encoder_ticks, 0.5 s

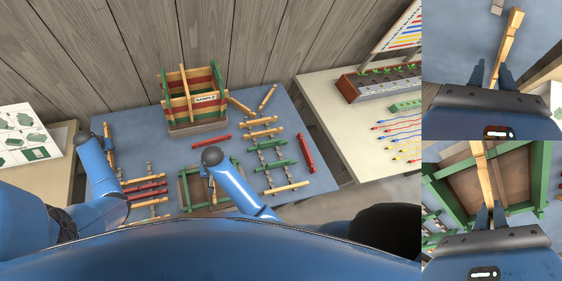R joints -39 -3 105 0 -102 33, 341 -6 124, 0 -1 -100, -10 99 -1, 14. L joints 36 13 75 5 -73 -17, 491 493 79, 26 9 -96, -34 94 0, 33. Torso joints 800. Base. Head 0 62. Camera 95 0 927, 47 0 -88, 0 -100 0
1605,2011,3241,2045,891,2425,14,2458,2200,2902,2102,1216,1853,33,800,0,0,2048,2049,2754

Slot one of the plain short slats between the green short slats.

1547,2023,3194,2049,925,2397,0,2484,2263,2792,2114,1281,1826,32,800,0,0,2048,2049,2754
